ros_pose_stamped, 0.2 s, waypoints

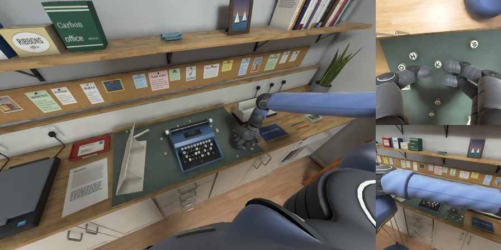R 510 -584 44, -1 0 -100, 13 99 0, 19, tips 0 -22 159, 15 20 160, -15 20 160. Base. Head -20 45. Camera 131 -37 799, 66 -24 -71, -34 -94 0
pose: {position: {x: 0.5104, y: -0.5835, z: 0.0445}, orientation: {x: -0.067, y: -0.998, z: -0.002, w: 0.005}}
gripper: {position: 0.0194}
thumb: {thumb_x: 0.0000, thumb_y: -0.0220, thumb_z: 0.1585}
index: {index_x: 0.0152, index_y: 0.0202, index_z: 0.1599}
middle: {middle_x: -0.0152, middle_y: 0.0197, middle_z: 0.1596}
base: {forward: 0.0000, left: 0.0000, turn_left: 0.000}
head: {pan: -0.348, tilt: 0.785}

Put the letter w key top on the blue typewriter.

pose: {position: {x: 0.5109, y: -0.5833, z: 0.0306}, orientation: {x: -0.067, y: -0.998, z: -0.003, w: 0.002}}
gripper: {position: 0.0197}
thumb: {thumb_x: 0.0000, thumb_y: -0.0218, thumb_z: 0.1584}
index: {index_x: 0.0152, index_y: 0.0203, index_z: 0.1606}
middle: {middle_x: -0.0152, middle_y: 0.0192, middle_z: 0.1595}
head: {pan: -0.347, tilt: 0.784}
